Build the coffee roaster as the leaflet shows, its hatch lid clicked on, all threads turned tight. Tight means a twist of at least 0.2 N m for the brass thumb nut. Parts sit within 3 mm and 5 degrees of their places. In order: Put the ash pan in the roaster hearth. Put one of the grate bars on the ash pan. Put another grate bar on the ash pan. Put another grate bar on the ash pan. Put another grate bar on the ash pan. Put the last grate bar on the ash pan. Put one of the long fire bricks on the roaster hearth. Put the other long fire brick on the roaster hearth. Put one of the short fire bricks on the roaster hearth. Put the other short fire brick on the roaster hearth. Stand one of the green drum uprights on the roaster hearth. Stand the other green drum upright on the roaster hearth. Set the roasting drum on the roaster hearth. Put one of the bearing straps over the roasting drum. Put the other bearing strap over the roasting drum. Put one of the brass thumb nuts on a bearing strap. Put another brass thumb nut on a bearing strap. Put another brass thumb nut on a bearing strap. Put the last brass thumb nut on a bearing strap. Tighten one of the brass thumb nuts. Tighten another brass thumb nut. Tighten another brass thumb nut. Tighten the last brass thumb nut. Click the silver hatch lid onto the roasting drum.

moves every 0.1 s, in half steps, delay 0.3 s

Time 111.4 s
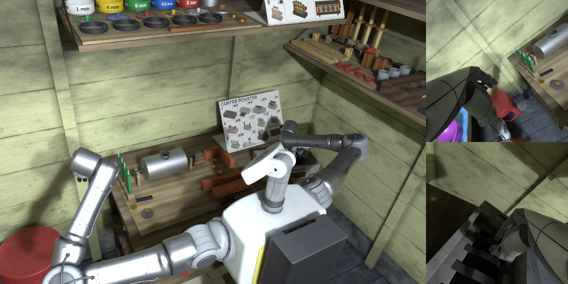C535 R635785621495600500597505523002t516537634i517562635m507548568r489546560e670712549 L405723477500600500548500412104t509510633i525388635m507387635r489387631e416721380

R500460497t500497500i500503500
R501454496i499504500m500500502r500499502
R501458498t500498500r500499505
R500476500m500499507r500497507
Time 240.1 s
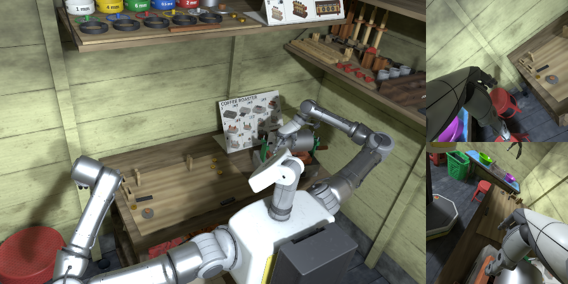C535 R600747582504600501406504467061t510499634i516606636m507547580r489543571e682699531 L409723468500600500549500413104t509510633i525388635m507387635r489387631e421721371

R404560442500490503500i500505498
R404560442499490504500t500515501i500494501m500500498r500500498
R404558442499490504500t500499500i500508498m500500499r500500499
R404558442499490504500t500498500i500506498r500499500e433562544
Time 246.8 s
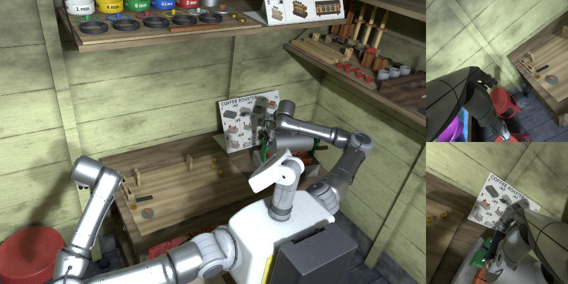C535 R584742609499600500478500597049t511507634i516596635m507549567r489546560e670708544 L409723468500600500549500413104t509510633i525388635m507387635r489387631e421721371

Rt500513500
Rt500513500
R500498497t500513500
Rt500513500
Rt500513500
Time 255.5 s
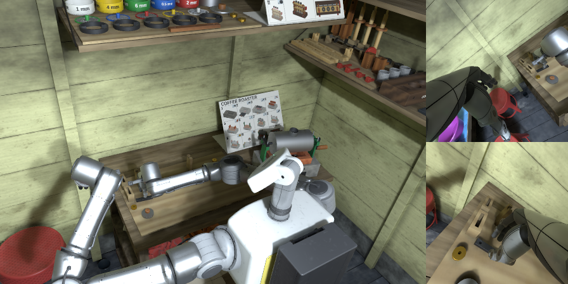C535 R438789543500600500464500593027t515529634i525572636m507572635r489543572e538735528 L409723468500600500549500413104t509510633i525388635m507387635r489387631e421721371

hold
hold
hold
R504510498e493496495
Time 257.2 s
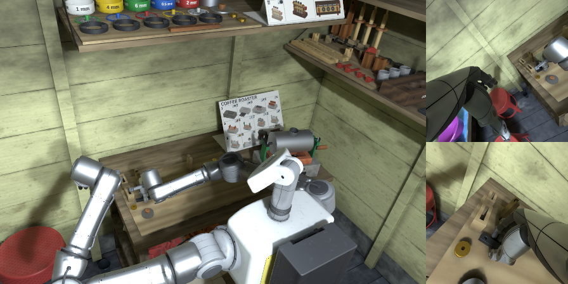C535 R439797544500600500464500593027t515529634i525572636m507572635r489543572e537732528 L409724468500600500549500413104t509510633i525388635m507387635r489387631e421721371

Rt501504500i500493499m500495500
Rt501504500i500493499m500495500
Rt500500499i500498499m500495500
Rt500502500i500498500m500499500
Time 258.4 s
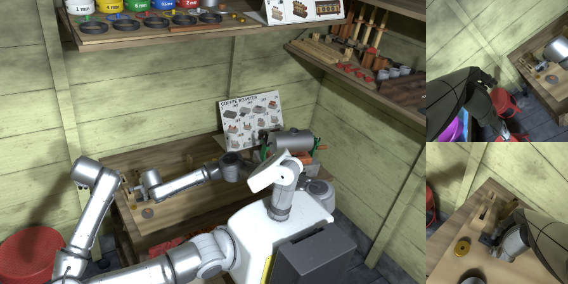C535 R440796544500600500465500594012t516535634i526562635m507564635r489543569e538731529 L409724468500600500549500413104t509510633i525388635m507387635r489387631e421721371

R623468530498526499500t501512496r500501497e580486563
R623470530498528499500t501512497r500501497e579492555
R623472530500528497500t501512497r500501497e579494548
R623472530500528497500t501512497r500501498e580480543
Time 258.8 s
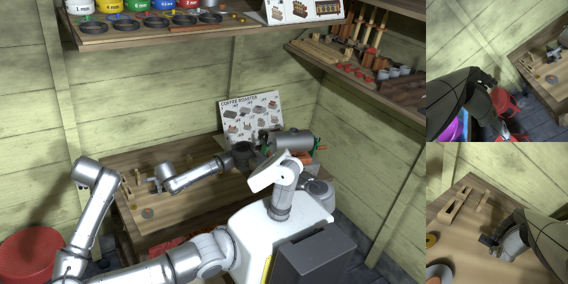C535 R462786549499600501481499598012t516535634i526562635m507564635r489543565e558726547 L409723468500600500549500413104t509510633i525388635m507387635r489387631e421721371

R623470530500526497500t501512496e579436541
R626470529498526496500t501512496r500502499e580410536
R626470529497528498500t501512496e584416527
R623470530498528499500t501512497e586442521
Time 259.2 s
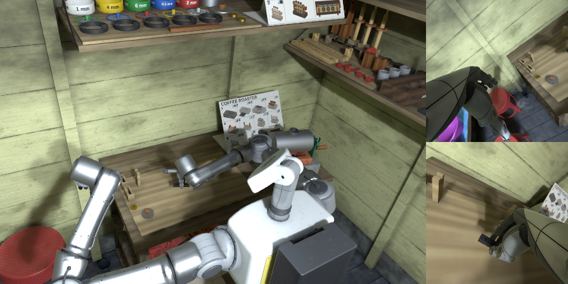C535 R488780556499600501501499600012t516535634i526562635m507564635r489545561e576719558 L409723468500600500549500413104t509510633i525388635m507387635r489387631e421721371

R625470531500528497500t501512497i498493498e588436513
R625468531500528497500t501512497e592442508
R626470529500528497500t501512496e595462503
R624470528498528499500t501512496e599472498
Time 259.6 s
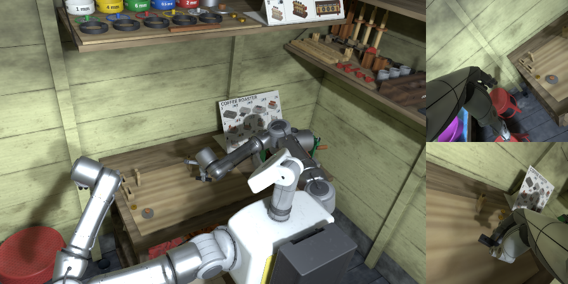C535 R511775561499600501518500598012t516535634i526562635m507564635r489547560e591708562 L409724467500600500549500413104t509510633i525388635m507387635r489387631e421721371

R624472528498528499500t501512496e605474493
R625470531500528497500t501512497
R625470531500528497500t501512497
R624472528498528499500t501512497
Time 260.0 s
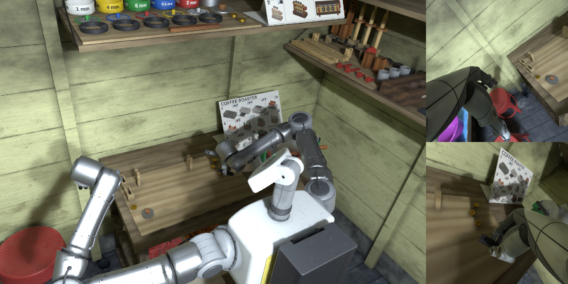C535 R541769568499600500540500591012t516535634i526562636m507564635r489547560e619697562 L409723468500600500549500413104t509510633i525388635m507387635r489387631e421721371

R624472528498526499500t501512497
R625470531501526498500t501512496e596474457
R626472529501528498500t501512496
R624470528501528498500t501512496
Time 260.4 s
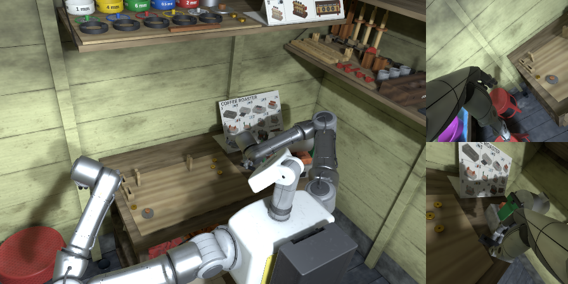C535 R567763575499600500558501581012t516535634i526562636m507564635r489547560e643693556 L409723468500600500549500413104t509510633i525388635m507387635r489387631e421721371

R621472529500528497500t501512497
R621472529498528499500t501512497
R621472529500526500500t501512497
R623472527501526498500t501512497
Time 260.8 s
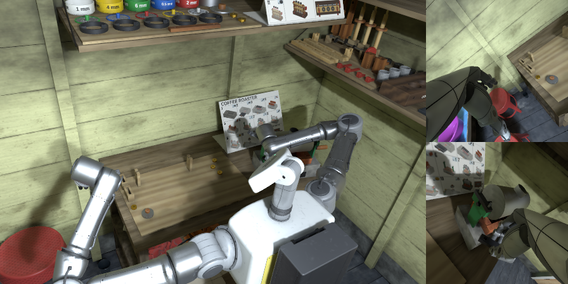C535 R594757581499600500573500568012t516535634i526562636m507564635r489547560e663688544 L409723468500600500549500413104t509510633i525388635m507387635r489387631e421721371

R624472528501526498500t501512496
R621472529501526498500t501512496
R620472530501526498500t501512496
R617472535501526498500t500512497
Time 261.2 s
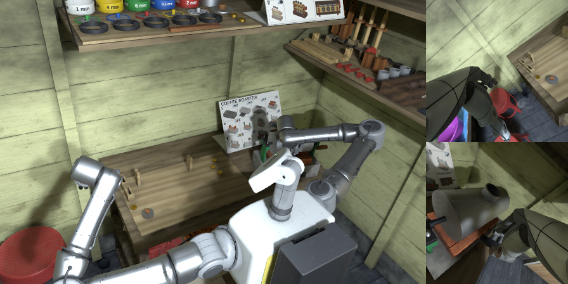C535 R621751588499600500585501552012t516535634i526562636m507564635r489547560e678687531 L409723468500600500549500413104t509510633i525388635m507387635r489387631e421721371

R611472543501526498500t500512497
R591476566501524498500t500512497
R564480586501518498500t500512497e472500537
R522488601501510498500t500512496
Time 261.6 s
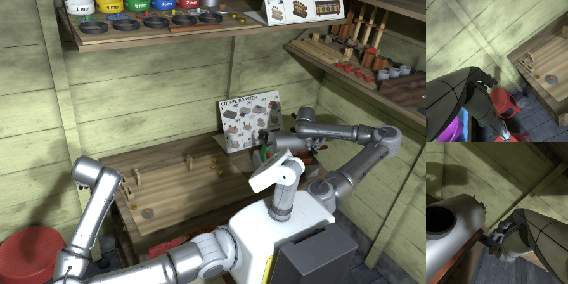C535 R647745595499600500594501534012t516535634i526562636m507564635r489547560e685686522 L409723468500600500549500413104t509510633i525388635m507387635r489387631e421721371

R487492603t500512496
R476498583t500512496
R480498560t500512497
R489496529t500512497
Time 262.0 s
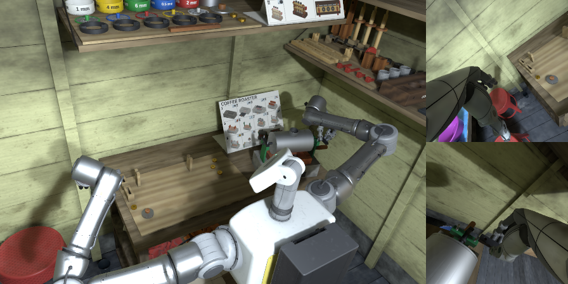C535 R657742614499600499597501523012t516535634i526562636m507564635r489547560e676687533 L410723468500600500549500413104t509510633i525388635m507387635r489387631e421721371

R494496508t500512497m500496499
Rt500512497
Rt500512496
Rt500512497
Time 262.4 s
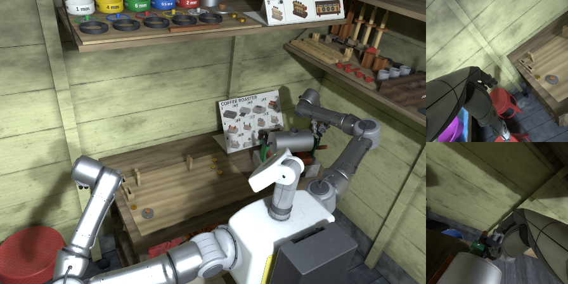C535 R655742625500600499597501523012t516535634i526562636m507564635r489547560e671689539 L409723468500600500549500413104t509510633i525388635m507387635r489387631e421721371

Rt500512497m499495498
R497498498t500512497
R497498498t500512496
Rt500512496
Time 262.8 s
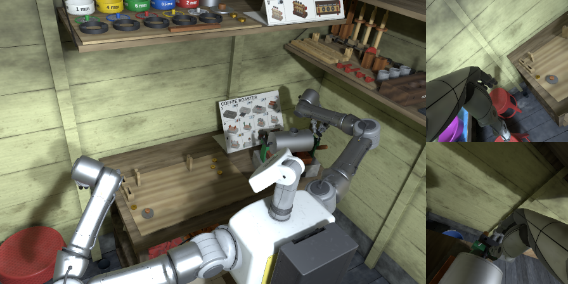C535 R654742626500600500597500523012t516535634i526562636m507564636r489547560e670689539 L409723468500600500549500413104t509510633i525388635m507387635r489387631e421721371

R500498497t500512496
Rt500512497
Rt500512497
R501498496501502498500t500512497
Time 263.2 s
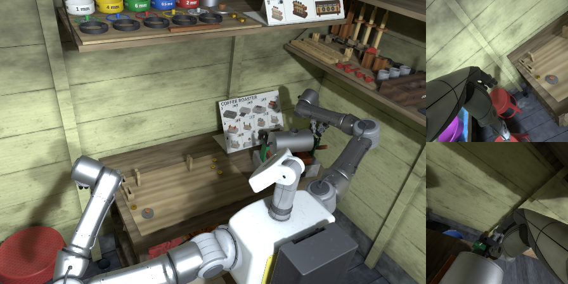C535 R654742626500600500597500523012t516535634i526562636m506564635r489547560e670689539 L409723468500600500549500413104t509510633i525388635m507387635r489387631e421721371

R502500494504504498500t500512497
R502502494504506498500t500512496
R502504497t500512496
R501506498t500512496
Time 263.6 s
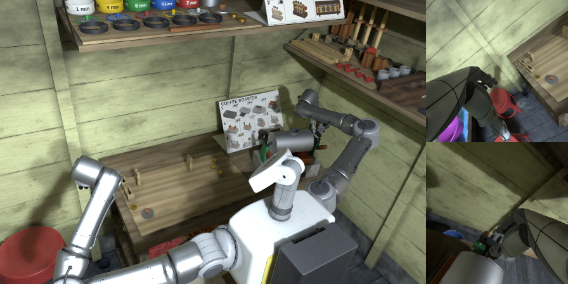C535 R654742625501600501597499523012t516535635i526562636m506564635r489547560e670689539 L409723468500600500549500413104t509510633i525388635m507387635r489387631e421721371

R501508498t500512497
R500508497t500512497
R500508497t499512497
R501506498499500502500t499512496
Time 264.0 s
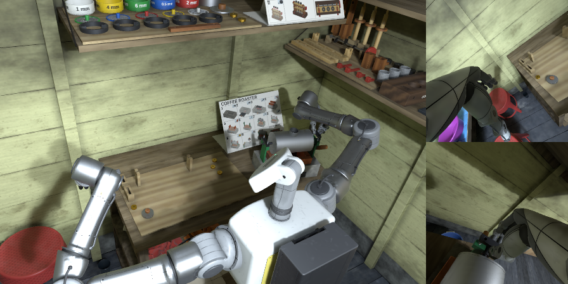C535 R654744625501600502598498520012t516535634i526562636m506564635r489547560e670689539 L409723468500600500549500413104t509510633i525388635m507387635r489387631e421721371

R501506498499500509500t499512496
R503508500498500513500t499512496
R504508498498500513500t499512497
R504506498498498513500t499512497
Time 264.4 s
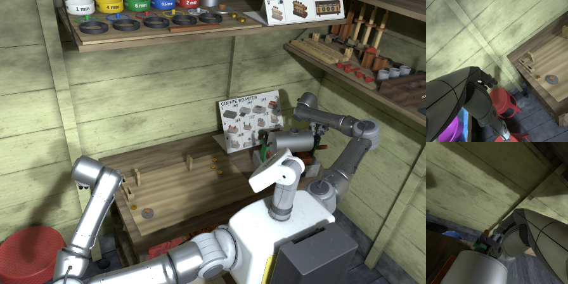C535 R654746625501600501598499520012t516535635i526562636m506564635r489547560e670690539 L409723468500600500549500413104t509510633i525388635m507387635r489387631e421721371

R504506498498498510500t499512497
R502508497499500509500t499512496
R501508498t499512496
R501504498t499512496
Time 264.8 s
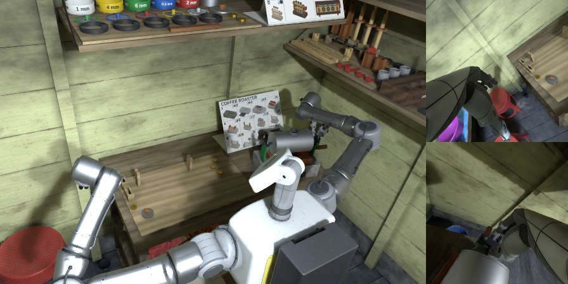C535 R654748625491600500597509521012t516535635i526562636m506564635r489547560e672690538 L410723468500600500549500413104t509510633i525388635m507387635r489387631e421721371

R500502497t499512497
Rt499512497
Rt499512496m500496498
Rt499512496
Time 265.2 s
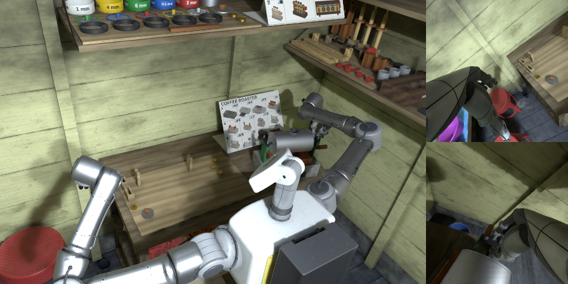C535 R654750625487599499597513521012t516535634i526562636m506563635r489547560e672690538 L409723468500600500549500413104t509510633i525388635m507387635r489387631e421721371

Rt499510497i499494498
Rt499504499i500497499m500498499
R501498498t500500501i500501500m500500501
R501496498t500499500m500501500
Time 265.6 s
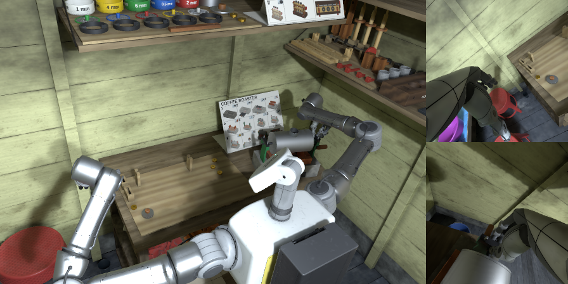C535 R654750625487599499597513521012t516535634i526562636m507563635r489547560e672690538 L409723468500600500549500413104t509510633i525388635m507387635r489387631e421721371

R500494497i500501500m500501500
R500472497t500499500i500501500m500501500
R497444498500498500500t500498500i500502500m500503500
R477420491500490500500t499496500i500505500m500504500r500499501e490476500
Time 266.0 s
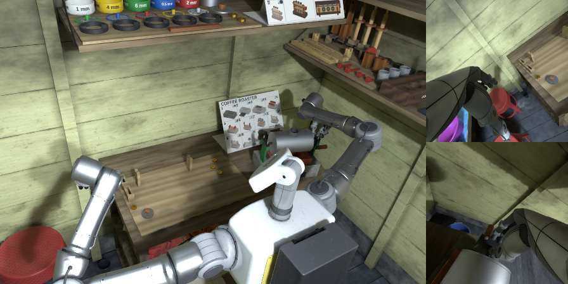C535 R654750625487599499597513521015t516533635i526564636m507565635r489547560e672690538 L409723468500600500549500413104t509510633i525388635m507387635r489387631e421721371

R451408486498480499500t500498500i500505500m500504500r500498505
R423418481500468497500r500499506
R400444476502456497500t500501500r500499506
R385470473502450497500r500499506
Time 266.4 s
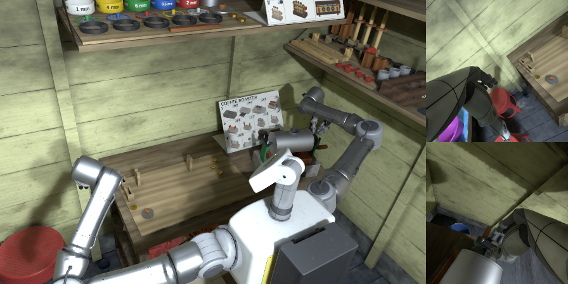C535 R651737624487599498596513526021t515531635i526567636m507568635r489546561e671686537 L410723468500600500549500413104t509510633i525388635m507387635r489387631e421721371

R380486472500448497500
R380498472501448498500r500499503e476492517
R380508472501448498500e473490518
R381514471501448498500
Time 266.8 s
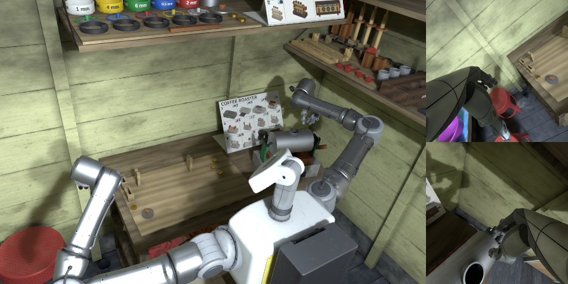C535 R628726619492600496583509556022t515531635i526570636m507569635r489544569e669684539 L409723468500600500549500413104t509510633i525388635m507387635r489387631e421721371

R381518471503450500500
R381522471502450501500
R381524471502448501500
R383528472503448500500
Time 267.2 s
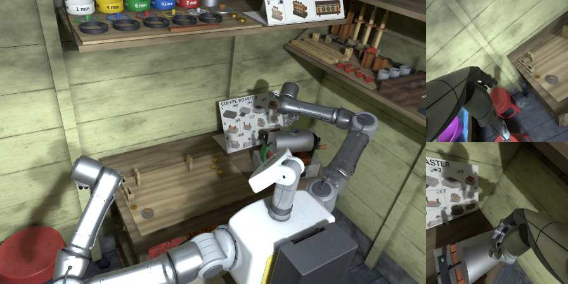C535 R606728614496600495559507580022t515531635i526570636m507569635r489543571e664682541 L409723468500600500549500413104t509510633i525388635m507387635r489387631e421721371

R383532472503450500500e451510532
R385540473503452502500e449512531
R387546473503452502500e449520531
R396556474502452501500e449528531
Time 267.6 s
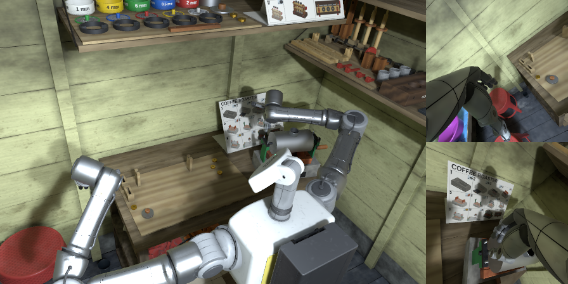C535 R577734608500600496520504598022t515531635i526570636m507569635r489543571e653685549 L409723468500600500549500413104t509510633i525388635m507387635r489387631e421721371

R400566476502454504500
R407578476502460504500
R417588479502464504500
R429598482503468502500
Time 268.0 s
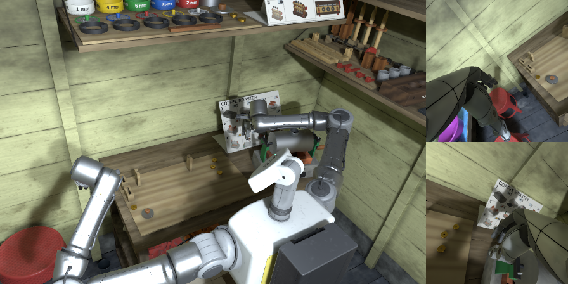C535 R552744602501600498484502599022t515531635i526570636m507569635r489543571e642690556 L409723468500600500549500413104t509510633i525388635m507387635r489387631e421721371

R441608486502474501500e456560521
R459610489500482503500
R476608493500488503500
R488594496500492503500
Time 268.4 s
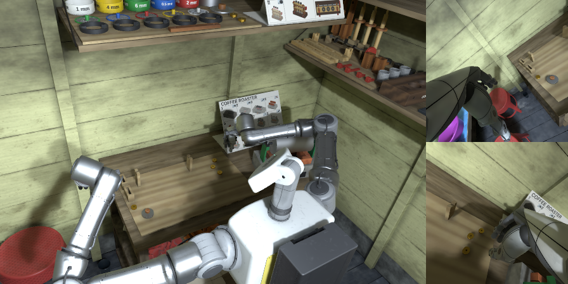C535 R536761599501600500462501592022t515531635i526570636m507569635r489543571e634699560 L409723468500600500549500413104t509510633i525388635m507387635r489387631e421721371

R497574498
R501544498
hold
hold
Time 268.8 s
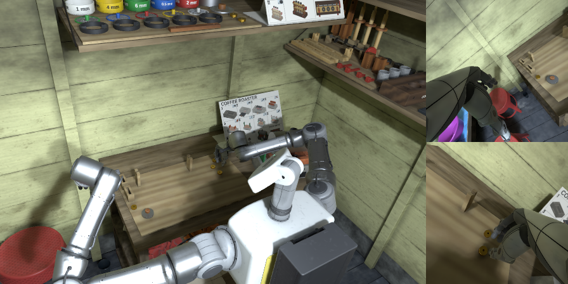C535 R529785597501600500452500588022t515531635i526570636m507569635r489543571e628714563 L409723468500600500549500413104t509510633i525388635m507387635r489387631e421721371

hold
hold
hold
R507500500
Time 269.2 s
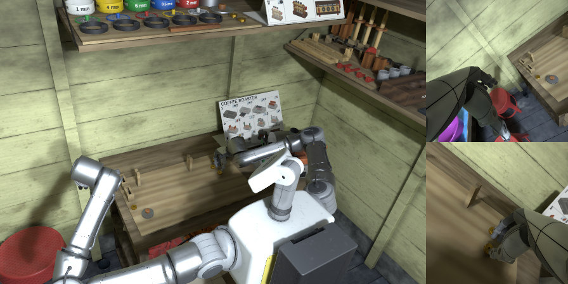C535 R529788597500600500452500588022t515531635i526570636m507569635r489543571e628716563 L409724468500600500549500413104t509510633i525388635m507387635r489387631e421721371

hold
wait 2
R503504500t500499500i500502500m500502500e494498501
R503510500t499495500i500505500m500505500
R503514500t499494500i500506500m500506500
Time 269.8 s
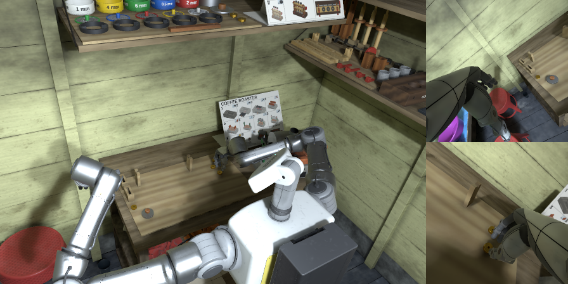C535 R530789597500600500452500588022t515531635i526570636m507569635r489543571e629716563 L409723468500600500549500413104t509510633i525388635m507387635r489387631e421721371

R503516500m500505500
R500522500
R501528498
R503524500
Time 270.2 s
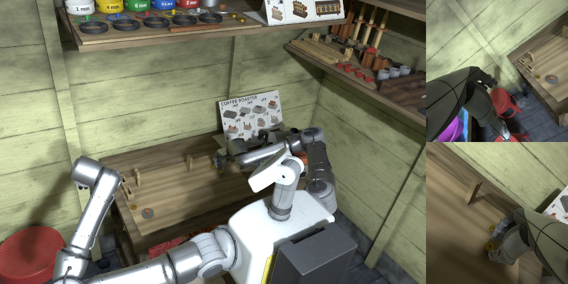C535 R530792597500600500452500588033t514526635i526575636m507575635r489543571e628717563 L409724468500600500549500413104t509510633i525388635m507387635r489387631e421721371

R503514500
hold
hold
hold
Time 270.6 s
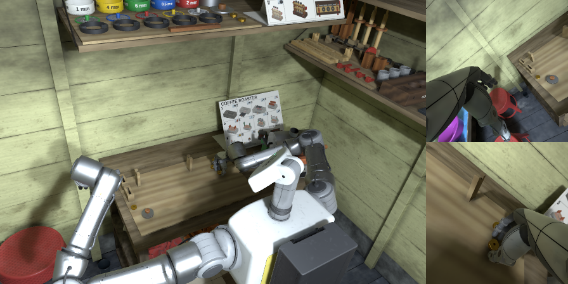C535 R529797597500600500452500588034t514525635i526576636m507576635r489543571e628720563 L409724468500600500549500413104t509510633i525388635m507387635r489387631e421721371

R503500500t501506500i500495500m500496500
Rt501508500i500493500m500495500
Ri500493500m500495500
Rt501506500i500493500m500495500
Rt500501500i499497500m500495500
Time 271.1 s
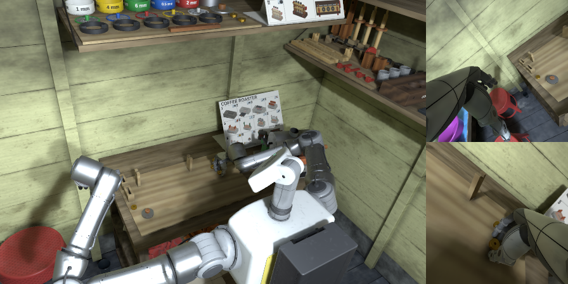C535 R530797597500600500452500588030t515528635i526574636m507574636r489543571e627721563 L409724468500600500549500413104t509510633i525388635m507387635r489387631e421721371

Ri499498499m500495500
Rt501505499i499495499m500499500
Rt501511497i500494498m500499498r500500499
Rt502513496i499493498m500498498r500500497
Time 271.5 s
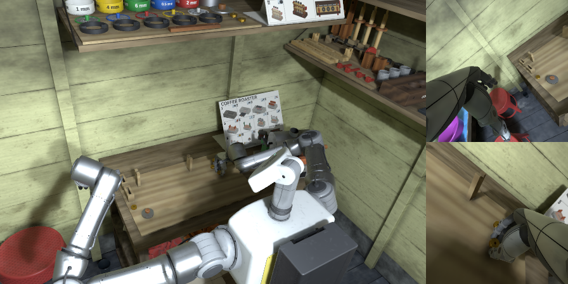C535 R529797597500600500452500588021t515531635i526568636m507569636r489543571e627721563 L409723468500600500549500413104t509510633i525388635m507387635r489387631e421721371

Rt501512497m500497498
R506484499500498500500t501511497m500496499r500500497
R512460501t501510498i499492498r500500497
R529438508500494500500t501511497r500500497e529454496
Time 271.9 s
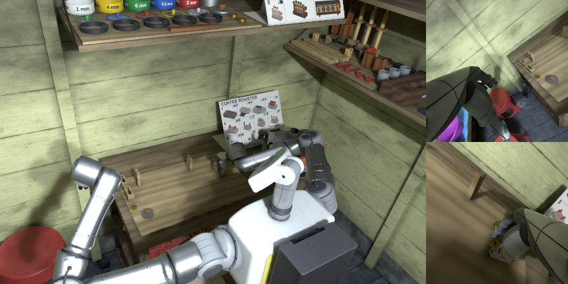C535 R530797597500600500452500588019t516533634i526568636m507569635r489543569e627721563 L409724468500600500549500413104t509510633i525388635m507387635r489387631e421721371

R552422517499490502500t501511497r500500497e550438488
R572416523499486502500t501512497m500496498r500501497e568432479
R579414526500484500500t501513497i498492498m500495498r500501497
R582418526500484500500t501514496r500501497
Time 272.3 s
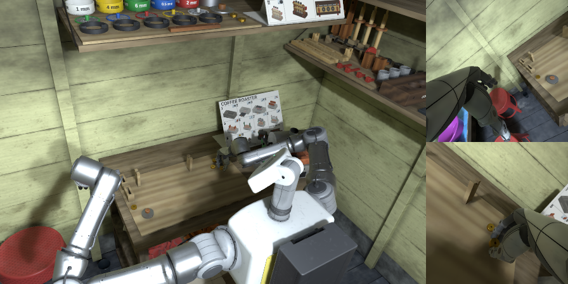C535 R534788599500600500449500586019t516533635i527567636m507569635r489544565e631715562 L409724468500600500549500413104t509510633i525388635m507387635r489387631e421721371

R582418526500484500500t501514496r500501498
R582418526498484499500t501514496
R580418524498484499500t501513496i498491497r500502499
R579418526500484500500t501513496
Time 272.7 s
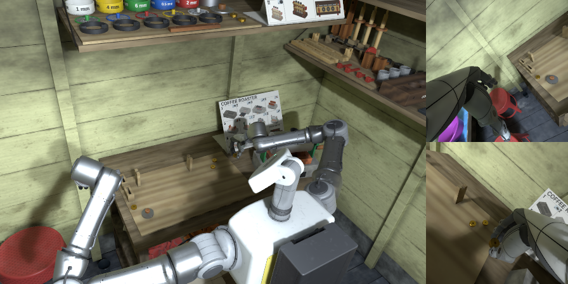C535 R553768605499600501438499578019t516533635i526568636m507569635r489545561e651699554 L409723468500600500549500413104t509510633i525388635m507387635r489387631e421721371

R579420526500484500500t501513496
R579422526500484500500t501514496
R574432523500486497500t501514496
R561456518500488497500t501514496e518484481
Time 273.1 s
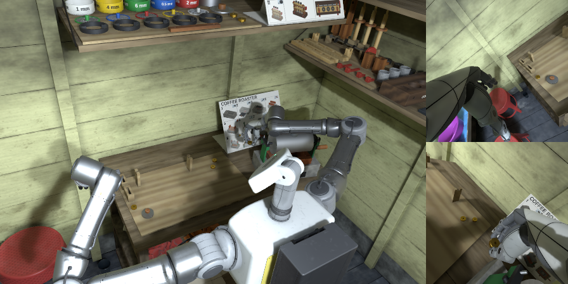C535 R570750611499600500429499570019t516533634i526567636m507568635r489547560e663690545 L409723468500600500549500413104t509510633i525388635m507387635r489387631e421721371

R541488511500492500500t501514496e509492491
R523508506500496500500t501514496
Rt501514496
Rt501514496
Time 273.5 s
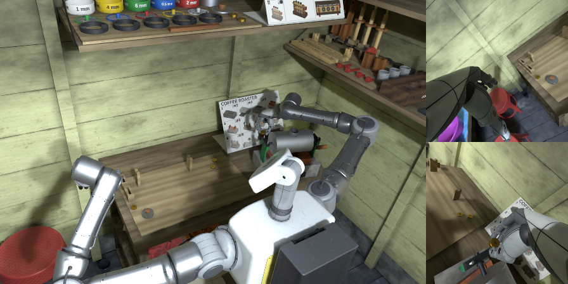C535 R582741615499600500423499564019t516533634i526567636m507568635r489547560e668686540 L409723468500600500549500413104t509510633i525388635m507387635r489387631e421721371

Rt501514496
R501498498t501514496
R501500498t501517495i498490497m499494498
R500506497t501518495m499493498
R500508497t501518495
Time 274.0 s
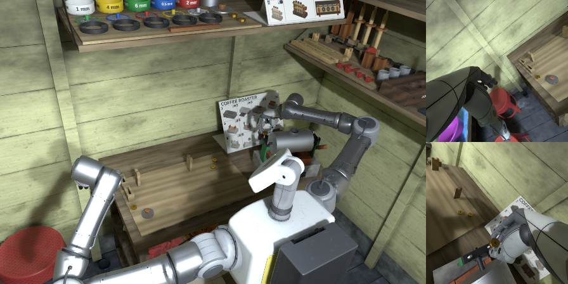C535 R584742615500600500422500563019t516533634i526567636m507568635r489547560e669686540 L409723468500600500549500413104t509510633i525388635m507387635r489387631e421721371

R501506498t501518495
R501504498t501517495
R502502494t500513496i499492497m500496498
Rt500513496
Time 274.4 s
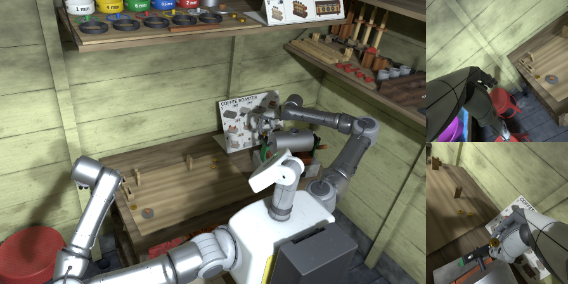C535 R584744615500600500422500563018t516534635i526567636m506568635r489547560e668687540 L409723468500600500549500413104t509510633i525388635m507387635r489387631e421721371

R502500497t500513496
R501500498t500513497i498492498
R500500503t500512497
Rt500512497
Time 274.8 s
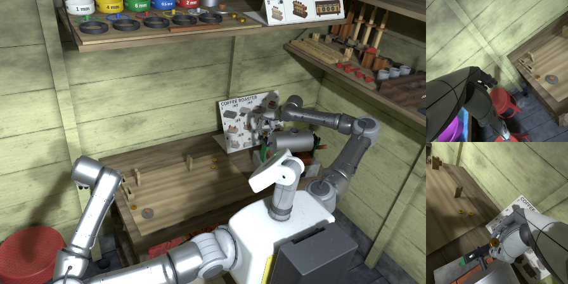C535 R584744615500600500422500563018t516534634i527568636m506568635r489547560e669687540 L409723468500600500549500413104t509510633i525388635m507387635r489387631e421721371

R501500498t500513497
Rt500513497
R502500497t500513497
Rt500513496
